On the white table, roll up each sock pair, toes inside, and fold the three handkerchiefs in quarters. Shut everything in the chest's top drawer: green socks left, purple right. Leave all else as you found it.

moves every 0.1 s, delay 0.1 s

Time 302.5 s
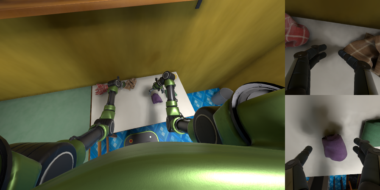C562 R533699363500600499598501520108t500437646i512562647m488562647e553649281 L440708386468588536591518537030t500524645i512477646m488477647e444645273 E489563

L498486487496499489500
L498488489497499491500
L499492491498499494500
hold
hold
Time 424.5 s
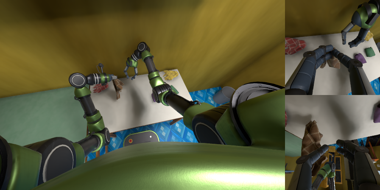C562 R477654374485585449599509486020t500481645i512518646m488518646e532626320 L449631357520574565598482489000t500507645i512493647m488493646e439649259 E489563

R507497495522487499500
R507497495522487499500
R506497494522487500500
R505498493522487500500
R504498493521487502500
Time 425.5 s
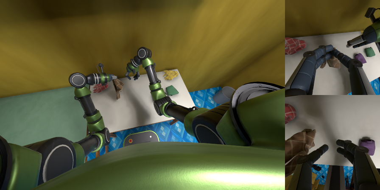C562 R480653371486599502595513529020t500481646i512518646m488518646e535639304 L449631357520574565598482489000t500507645i512493647m488493646e439649259 E489563

R505499489519486508500
R505499489519486509500
R505499488520486509500
R504500488520486509500
R504500488520486508500
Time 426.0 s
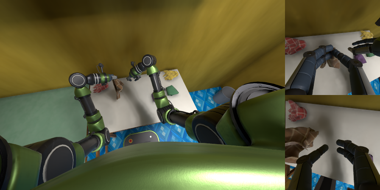C562 R482652367471593524585513551020t500481646i512518646m488518646e541645292 L449631357520574565598482489000t500507645i512493647m488493646e439649259 E489563

R504500488519486508500
R504500488519486508500
R504500489519486508500
R504500489520486508500
R504500489519485509500
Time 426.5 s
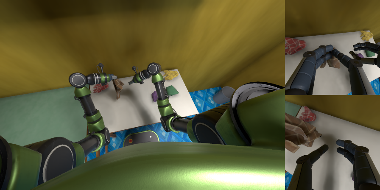C562 R483652363455580540572506569020t500481646i512518646m488518646e546649281 L449631357520574565598482489000t500507645i512493647m488493646e439649260 E489563

R503501489517484510500
R502501490514483512500
R499502490511482514500
R496502490509481515500
R493502489508481515500
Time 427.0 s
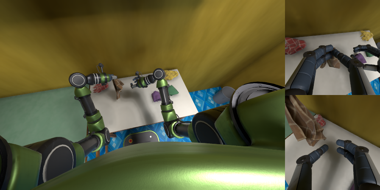C562 R482653360433562541553502584020t500481646i512518646m488518646e550650274 L449631357520574565598482489000t500507645i512493647m488493646e439649260 E489563

R490502489508481515500
R488502490508481514500
R486502492508481514500
R482502494506484512500
R477502497504487509500
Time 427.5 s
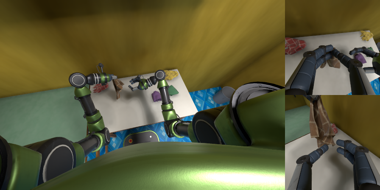C562 R477653356414543527530500595020t500481646i512518646m488518646e550650276 L449631357520574565598482489000t500507645i512493647m488493646e439649260 E489563

R473501499502491505500
R471501502501493503500
R472500504500495502500
R473500505500496501500
R478500504500497501500
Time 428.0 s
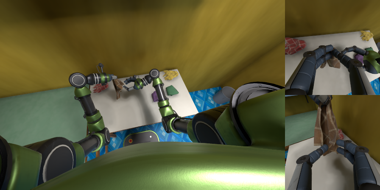C562 R466654357409538518520500598020t500481646i512518646m488518646e546648283 L449631357520574565598482490000t500507645i512493647m488493646e439649260 E489563

R483500503
hold
hold
hold
hold
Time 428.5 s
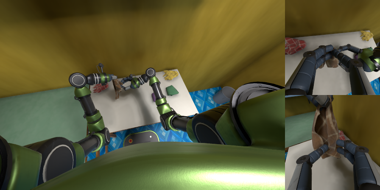C562 R461654358409537517518500598020t500481646i512518646m488518646e544648285 L449631357520574565598482489000t500507645i512493647m488493646e439649259 E489563

hold
hold
hold
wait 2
R500499499t500504500i500497500m500497500
R499499500t500505500i500496500m500496500
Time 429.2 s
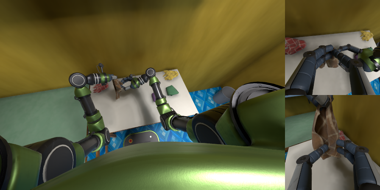C562 R461654358409537517518500598019t500481646i512518646m488518646e544648285 L449631357520574565598482489000t500507645i512493647m488493646e439649259 E489563

Rt500505500m500496500
R499500500t500505500i500496500m500496500
R499500499t500505500i500496500m500496500
R499499499t500505500i500496500m500496500
R498499499t500505500i500496500m500496500
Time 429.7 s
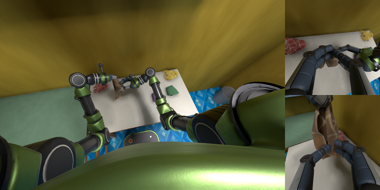C562 R461654358409537517518500598005t500489646i512512646m488512646e544648286 L449631357520574565598482489000t500507645i512493647m488493646e439649259 E489563

Rt500505500i500496500m500496500
Rt500505500i500496500m500495500
R499499500t500505500i500496500m500495500
Rt500505500i500496500m500495500
Ri500495500m500495500
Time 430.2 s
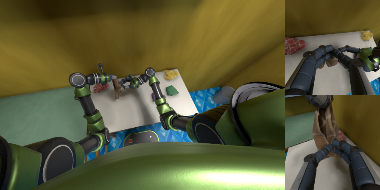C562 R460654358409537517518500598000t500495646i512507647m488507647e544647286 L449631357520574565598482489000t500507645i512493647m488493646e439649259 E489563

Ri500494500m500493499
Rt500503499i500493500
Rt500507497i500496498m500495498
Rt500511495i500493496m500492496
Rt500514493i500491495m500489495
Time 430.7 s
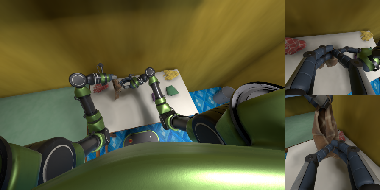C562 R460654358409537517518500598000t500496647i512504647m488505648e544647286 L449631357520574565598482489000t500507645i512493647m488493646e439649259 E489563

hold
hold
Rt500512494
hold
hold
R502499499 L500500499t500488494i500511495m500507497
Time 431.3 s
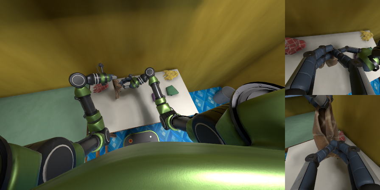C562 R460654358409537517518500598000t500497646i512503647m488505648e544647286 L449631357520574565598482489000t500507645i512493647m488493646e439649259 E489563

R503498499 L499500499t500496497i500504497m500501499
R506496500500501500500 L498500498501501500500t500509499i500492499m500491500
R507495500 L497500498t500517501i500485500m500484501
R509494500500502499500 L497500498501501500500t500517501i500483501m500485501
R509494500500502499500 L497501498501501500500i500489501
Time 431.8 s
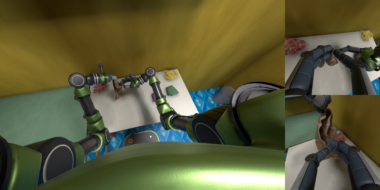C562 R462653358409537517519500598000t500497646i512503647m488505648e545648286 L448632357521573565598482489017t500518645i512484646m488483646e439649259 E489563

R510494501500503499500 L497501498t500504500
R509495501 L496501498501501500500i500499500
R509494501501503500500 L496501498501501500500
R509495500 L496501498501501500500
R508495500500502500500 L497500498501501500500
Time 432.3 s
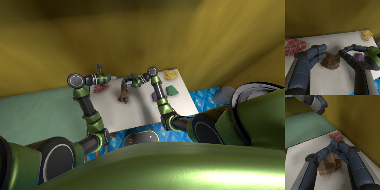C562 R465651359410538521522500597000t500497646i512503647m488505648e546648284 L447632357522572565598482487030t500524645i512477647m488477646e439649258 E489563

R506495500 L498500498
R504497500500501499500
hold
hold
hold
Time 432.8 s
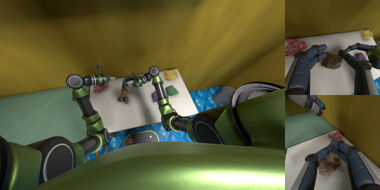C562 R467650359411539522524500597000t500497646i512503647m488505648e546648284 L446633356522572566597482486030t500524645i512477647m488477646e438649258 E489563

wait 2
R503496500500501500500 L501502499501502501500
R506493502500502500500 L501506499502503501500
R510488504500503500500 L501512498503505501500
R513484506500504500500 L502517498504506501500
R515480507500505500500 L502521498505507502500
